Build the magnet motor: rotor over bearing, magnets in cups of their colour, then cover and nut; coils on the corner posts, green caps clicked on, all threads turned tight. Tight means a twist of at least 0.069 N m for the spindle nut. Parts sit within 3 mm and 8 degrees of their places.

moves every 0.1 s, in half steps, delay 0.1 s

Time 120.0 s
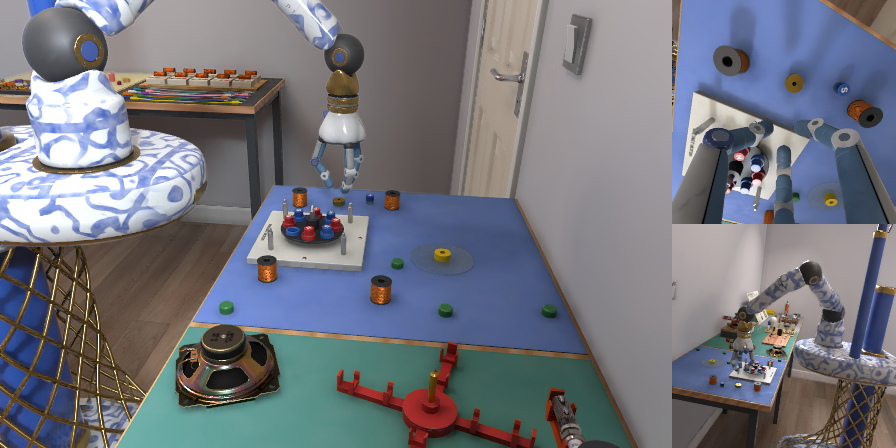C526 R508600509499600499598500482029t500478646i519511647m481511646e446489515

R556530555502498500500
R547528547e527554508
R534522534504498498500e518542507
R521514521e510522501
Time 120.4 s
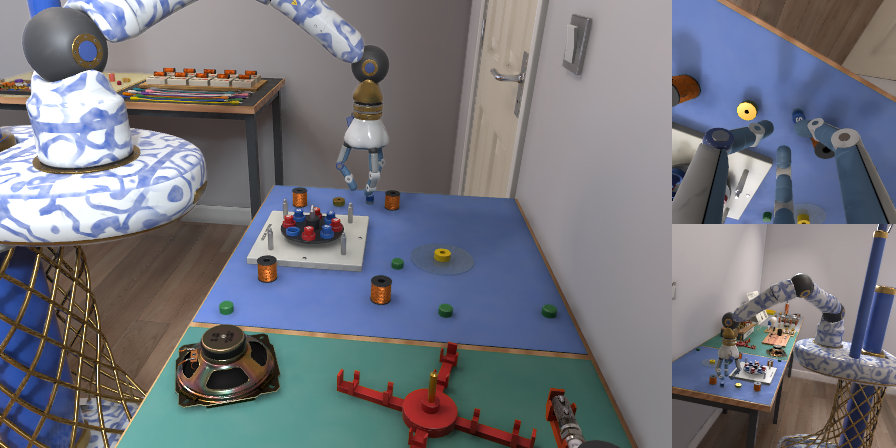C526 R519605520499600499599501483029t500478646i519511647m481511646e451501517

R508506507
hold
hold
R500512500t500502500i498499500m502499500
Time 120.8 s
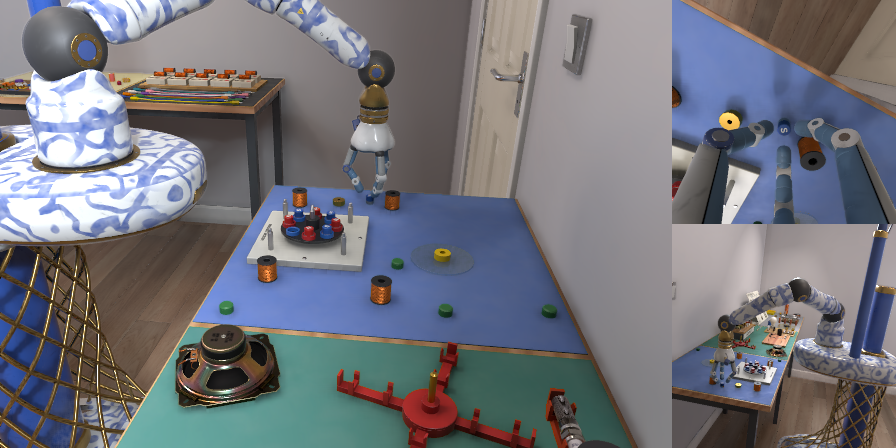C526 R521607522500600500599500483029t500478646i519511647m481511646e452502517

R500524500t500504500i496497500m504498500
R502520500t500504500
R500510500t500504500i496497500m504498500
Rt500504500i495498500m504498500
